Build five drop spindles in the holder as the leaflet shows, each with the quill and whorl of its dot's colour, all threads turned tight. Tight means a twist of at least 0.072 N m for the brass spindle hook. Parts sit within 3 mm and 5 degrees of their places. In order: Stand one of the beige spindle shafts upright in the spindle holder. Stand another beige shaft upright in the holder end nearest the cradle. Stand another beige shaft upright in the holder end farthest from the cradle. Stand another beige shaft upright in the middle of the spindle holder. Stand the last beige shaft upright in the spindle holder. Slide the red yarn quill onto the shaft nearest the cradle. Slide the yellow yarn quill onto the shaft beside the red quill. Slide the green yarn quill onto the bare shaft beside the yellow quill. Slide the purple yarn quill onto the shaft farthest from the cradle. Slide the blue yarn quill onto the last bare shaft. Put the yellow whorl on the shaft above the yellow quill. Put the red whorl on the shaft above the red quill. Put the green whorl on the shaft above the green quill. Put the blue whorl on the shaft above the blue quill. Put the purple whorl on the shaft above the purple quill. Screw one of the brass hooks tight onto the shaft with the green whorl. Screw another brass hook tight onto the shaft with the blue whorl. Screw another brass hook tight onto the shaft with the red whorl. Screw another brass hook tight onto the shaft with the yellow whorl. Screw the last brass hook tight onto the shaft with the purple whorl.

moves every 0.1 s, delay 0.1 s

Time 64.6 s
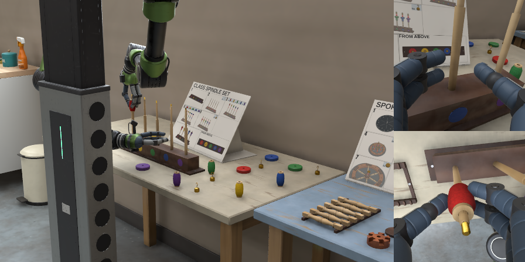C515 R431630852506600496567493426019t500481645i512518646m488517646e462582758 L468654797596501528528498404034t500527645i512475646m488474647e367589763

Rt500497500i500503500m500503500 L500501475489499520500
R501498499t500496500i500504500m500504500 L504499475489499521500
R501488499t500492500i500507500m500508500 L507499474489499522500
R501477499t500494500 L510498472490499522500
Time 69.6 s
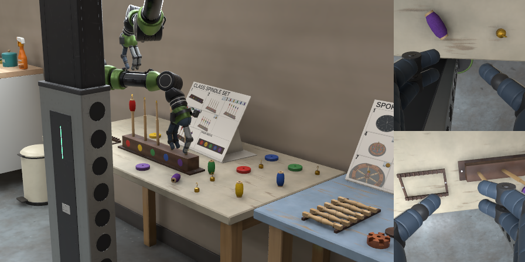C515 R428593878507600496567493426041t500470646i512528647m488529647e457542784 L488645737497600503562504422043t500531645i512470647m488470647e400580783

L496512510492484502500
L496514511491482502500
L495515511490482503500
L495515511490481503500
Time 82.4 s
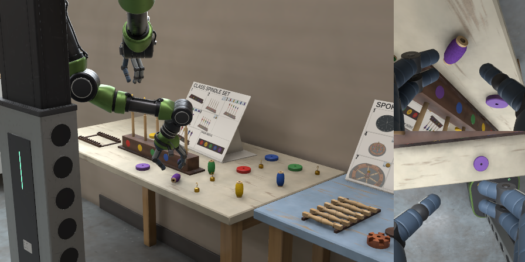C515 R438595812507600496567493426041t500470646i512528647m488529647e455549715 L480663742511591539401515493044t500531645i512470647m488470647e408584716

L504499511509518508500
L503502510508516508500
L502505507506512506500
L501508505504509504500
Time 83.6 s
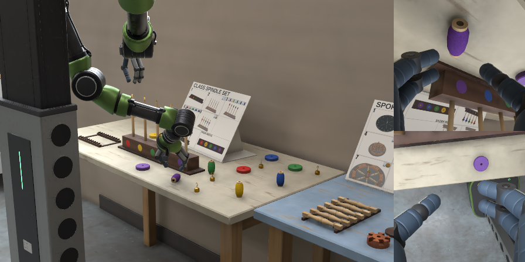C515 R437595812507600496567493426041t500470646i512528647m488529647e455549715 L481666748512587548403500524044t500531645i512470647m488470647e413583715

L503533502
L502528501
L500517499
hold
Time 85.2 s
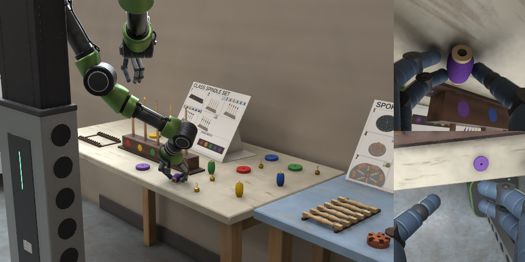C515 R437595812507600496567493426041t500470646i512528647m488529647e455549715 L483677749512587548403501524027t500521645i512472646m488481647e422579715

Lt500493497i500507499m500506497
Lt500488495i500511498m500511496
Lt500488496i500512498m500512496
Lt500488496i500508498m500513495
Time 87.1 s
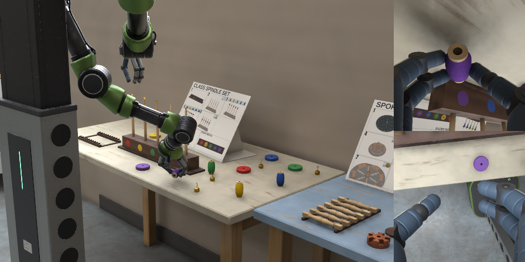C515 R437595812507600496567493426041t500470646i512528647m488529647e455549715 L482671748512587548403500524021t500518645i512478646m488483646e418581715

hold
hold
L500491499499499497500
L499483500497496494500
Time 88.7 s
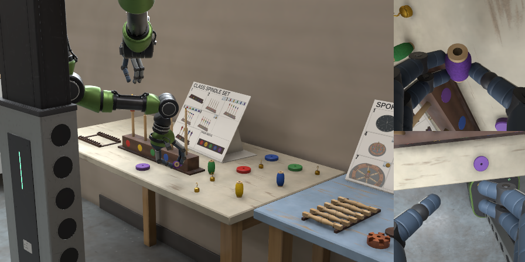C515 R437595812506600496567493426041t500470646i512528647m488529647e455549715 L482663749539588525413544480020t500518645i512478646m488483646e394587718

L499499500485488488500
L499500500484488488500
L499500500484488489500
L499500500484489489500
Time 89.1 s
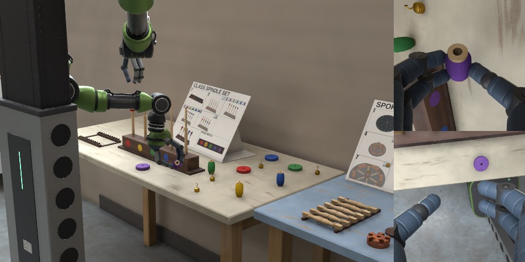C515 R437595812507600496567493426041t500470646i512528647m488529647e455549715 L482663749549586516425551459020t500518645i512478646m488483646e389587717

L499500500484489489500
L499500500483489489500
L499500500482489490500
L499500500482489490500
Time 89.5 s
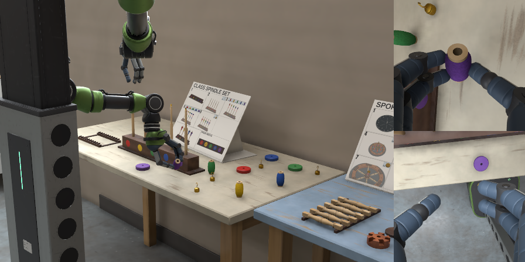C515 R437595812507600496567493426041t500470646i512528647m488529647e455549715 L482664749559581507438550439020t500518645i512478646m488483646e386588717

L499501500482490491500
L499501500482490491500
L499501500482490491500
L499501500481490492500
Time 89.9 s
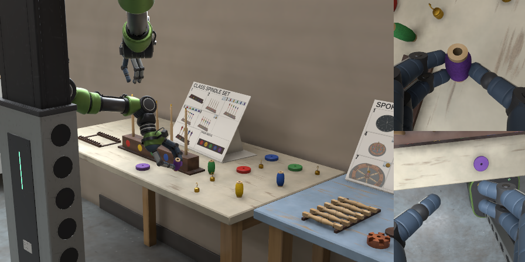C515 R437595812507600496567493426041t500470646i512528647m488529647e455549715 L482664750567574498453541422020t500518645i512478646m488483646e386588717

L499502500481491492500
L499502500480491492500
L499502500480492493500
L499503500480492493500
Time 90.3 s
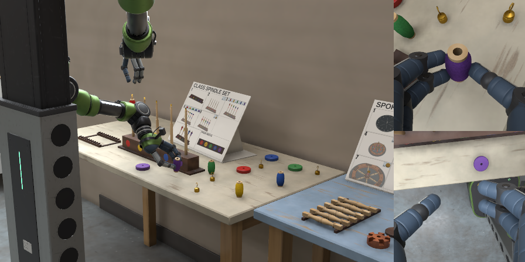C515 R437595812507600496567493426041t500470646i512528647m488529647e455549715 L482664750575565490466525409020t500518645i512478646m488483646e387587719

L499505500481493494500
L499508500483494494500
L499514499488496496500
L500520499493497498500
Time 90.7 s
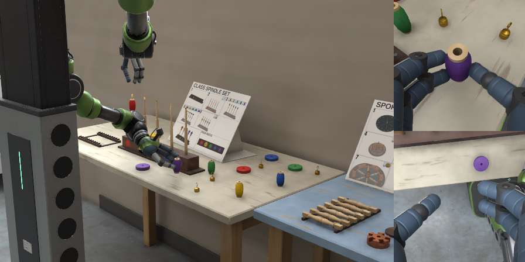C515 R437595812507600496567493426041t500470646i512528647m488529647e455549715 L481666750581556483475506403020t500518645i512478646m488483646e391587724

L500520499
L500515498t500494498i500503499m500508497
L500508499t500498499i500501499m500503499
Lt500501500i500499500m500499500
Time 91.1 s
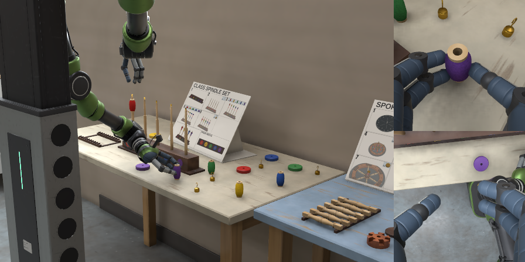C515 R438595812507600496567493426041t500470646i512528647m488529647e455549715 L482672750583553481478500402020t500518645i512478646m488483646e396586729

Lt500502500i500498500m500498500
Lt500503500i500496500m500497500
Lt500504500i500495500m500496500
Lt500512500i500489500m500487500
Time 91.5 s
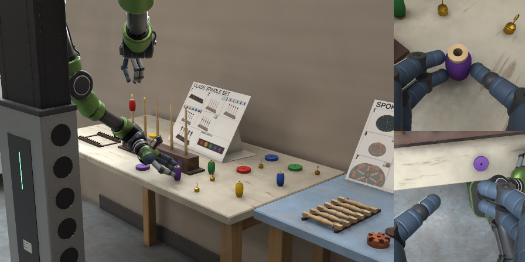C515 R437595812507600496567493426041t500470646i512528647m488529647e455549715 L482673750583553481478500402025t500520645i512476646m488481646e396585730

Li500493501
Lt500508501i500496501
hold
L499498499t500502500
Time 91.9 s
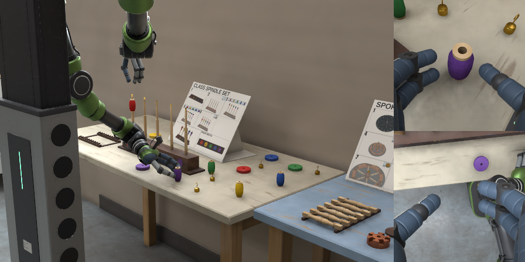C515 R437595812507600496567493426041t500470646i512528647m488529647e455549715 L482673750583553481478500402046t500531645i512467646m488469647e396585730

L493493500t500501500
L487488502
L485486502
L487487502
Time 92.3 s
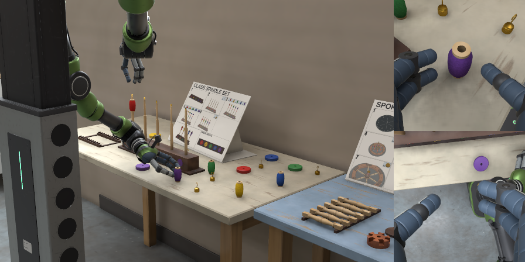C515 R438595812506600496567493426041t500470646i512528647m488529647e455549715 L480672751583553481478500402048t500533645i512468647m488468647e394586728

L492492500
L496496500
hold
hold
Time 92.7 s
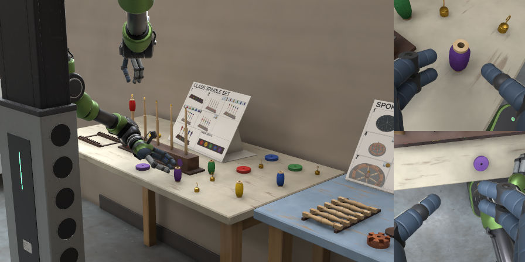C515 R437595812507600496567493426041t500470646i512528647m488529647e455549715 L476668751583553481478500402048t500533645i512468647m488468647e390587725

hold
R511502495498501501500 L499493498500500504500t500497500i500504500m500503500
R524505492496501503500 L499487497501499509500t500496499i500503499
R541510488494502504500 L500486496501498515500t500497500i500503500m500503500
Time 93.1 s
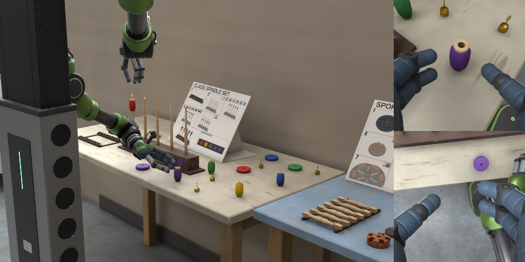C515 R438596812506600495567492426041t500470646i512528647m488529647e455549715 L476668751582554481478500402047t500533645i512468647m488468647e390587724

R552513486493503505500 L503488496502497518500t500495499i500504499m500504499
R560515484491503506500 L504491496502496521500t500501500i500500501m500501500
R562515484491503506500 L505491497503496522500t500500501i500500501
R562516483491502506500 L504491497503495522500t500501501
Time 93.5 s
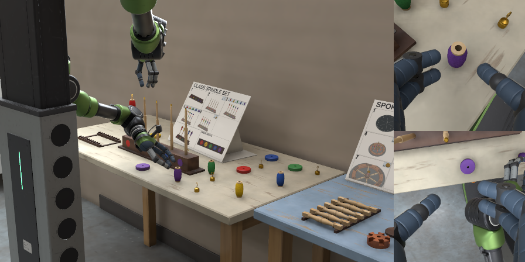C515 R454600808501599487565490424041t500470646i512528647m488529647e464550715 L476664750570569485481497402039t500528645i512472646m488472646e387587720

R561517482492502506500 L505491496503495522500
R560518480492501505500 L507492496503495522500i500500499
R559518477493501505500 L509492496504495522500
R557519474494500504500 L512493496504495521500
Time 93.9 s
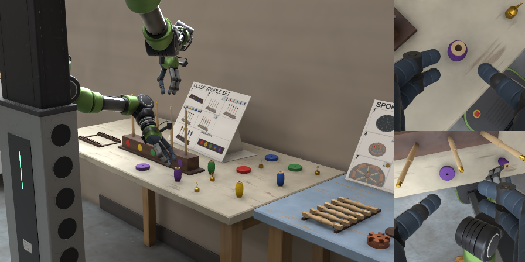C515 R476606802493597476564486424041t500470646i512528647m488529647e476547716 L477662750550586491488496401041t500529646i512471647m488472647e389587720

R555522469496500503500 L513493496504494521500
R551523465497499502500 L515494496505494521500
R547525460499498502500 L515495496505493521500
R543525456500497501500 L515495495505494520500
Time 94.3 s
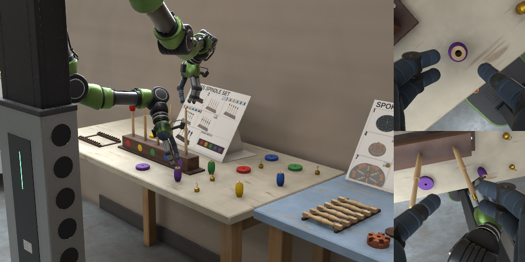C515 R495614793489595471564484425041t500470646i512528647m488529647e487547714 L481660749526596498496499400041t500529646i512471646m488472647e396586723

R539525452502496500500 L514496495505494517500
R535525449503496499500 L512499496504496513500
R531525447504496499500 L509502497503497509500
R528525446505495499500 L505502498
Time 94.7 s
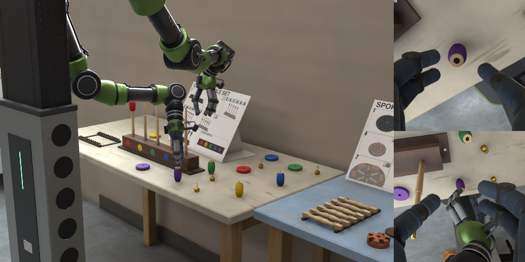C515 R510623777489595472568486428041t500470646i512528647m488529647e492558702 L486659748505600504502504400041t500529646i512471646m488472647e407584726

R527526445505495498500 L501501498501499502500
R526526445506494498500
R525527445506494497500
R524527445506494497500
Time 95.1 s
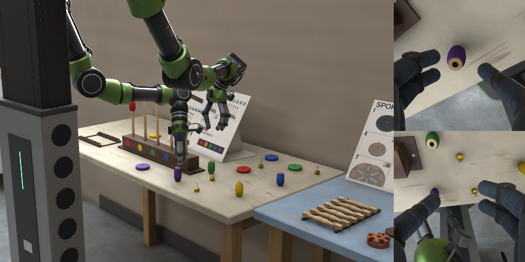C515 R520632759492597478572490431041t500470646i512528647m488529647e492571685 L487660748500600506504506400041t500529646i512471646m488472647e410583727

R524528445506494497500
R524528445506493497500 L500499500
R523528445507492496500
R523529445507492496500
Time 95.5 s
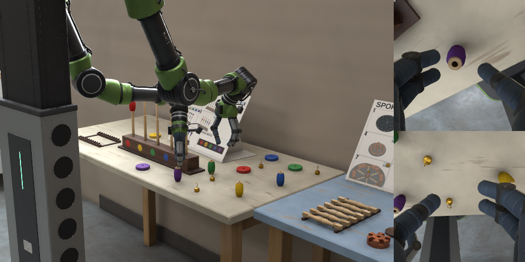C515 R529642740497599485576493436041t500470646i512528647m488529647e489578671 L487660748500600506504506400041t500529646i512471646m488472647e410583727

R522529446507493496500
R519529452506494496500
R515527460505494497500
R510524473503496497500
